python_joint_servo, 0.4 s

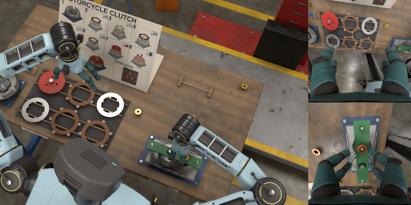R joints 90 63 -87 133 -88 92 77, 355 -192 104, 0 0 -100, -99 12 0, 42, tips 18 -29 131, 19 29 131, -19 29 131, -19 -29 131. L joints 127 47 -97 98 -62 106 -36, 432 200 308, 0 0 -100, 0 -100 0, 112, tips 19 66 131, 19 -66 131, -19 -66 131, -19 66 131. Torso joints 683. Base. Camera -135 -223 1466, 43 12 -90, 29 -96 1
right.servo_j([1.563, 1.096, -1.511, 2.313, -1.544, 1.610, 1.337])
right.gripper.move(0.042)
right.move_thumb(0.018, -0.029, 0.131)
right.move_index(0.019, 0.029, 0.131)
right.move_middle(-0.019, 0.029, 0.131)
right.move_ring(-0.019, -0.029, 0.131)
left.servo_j([2.213, 0.824, -1.692, 1.718, -1.084, 1.847, -0.633])
left.gripper.move(0.112)
left.move_thumb(0.019, 0.066, 0.131)
left.move_index(0.019, -0.066, 0.131)
left.move_middle(-0.019, -0.066, 0.131)
left.move_ring(-0.019, 0.066, 0.131)
torso.move(0.683)
base.move(0.000, 0.000, 0.000)

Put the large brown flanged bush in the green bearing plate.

right.servo_j([1.541, 0.891, -1.515, 1.920, -1.581, 1.607, 1.392])
right.gripper.move(0.038)
right.move_thumb(0.018, -0.028, 0.131)
right.move_index(0.019, 0.028, 0.131)
right.move_middle(-0.019, 0.028, 0.130)
right.move_ring(-0.019, -0.028, 0.131)
